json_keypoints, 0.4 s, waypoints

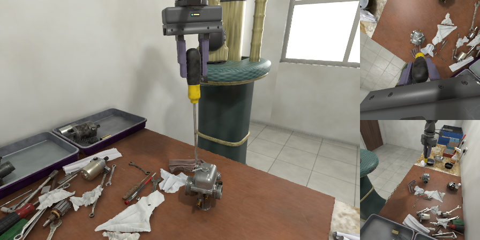R 543 236 346, 0 3 -100, 79 -62 -2, 33. Camera 924 499 437, -71 -57 -41, -61 79 -3
{"arm": {"points": [543.5, 231.9, 465.6, 522.6, 252.5, 346.2, 564.3, 219.7, 345.1]}}

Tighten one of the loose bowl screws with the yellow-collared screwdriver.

{"arm": {"points": [543.7, 234.8, 465.5, 536.3, 258.7, 346.1, 549.6, 217.3, 345.0]}}
